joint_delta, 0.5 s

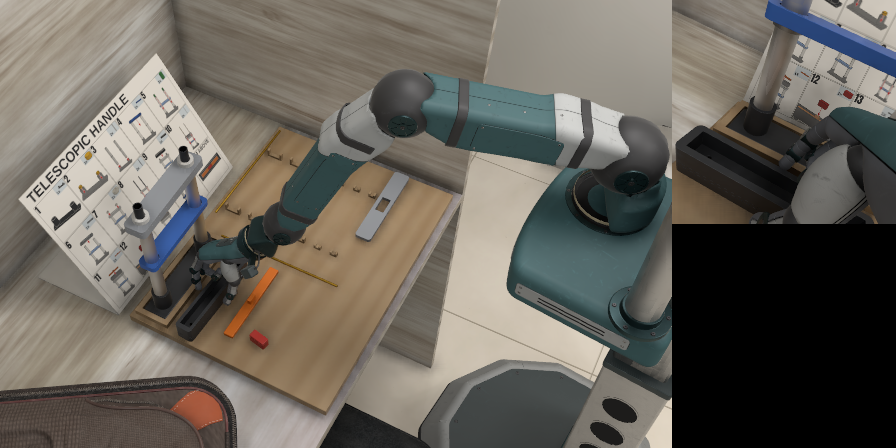R joints -28 72 82 -16 31, 628 336 52, -2 34 -94, 100 7 0, 31, tips 15 15 124, 15 79 125, 6 44 74. Torso joints 745. Base. Camera -82 989 1456, 34 -51 -79, -83 -56 1

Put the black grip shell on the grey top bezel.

R500500500500500488t500507500i500490500m500500499 B500500500
